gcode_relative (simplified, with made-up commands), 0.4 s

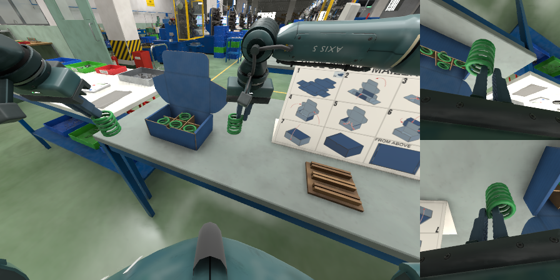R 504 -102 130, 27 -2 -96, 11 99 1, 10. L 429 298 184, 49 -5 -87, 12 99 1, 11. Base. Head 0 40. Camera 114 0 360, 76 0 -65, 0 -100 0

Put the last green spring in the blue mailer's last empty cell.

T1 G91 G1 X0.0 Y0.0 Z0.0 A0.0 B0.0 C0.0 S0.3
T2 G91 G1 X30.1 Y-16.9 Z-2.8 A0.1 B0.1 C-2.5 S0.0
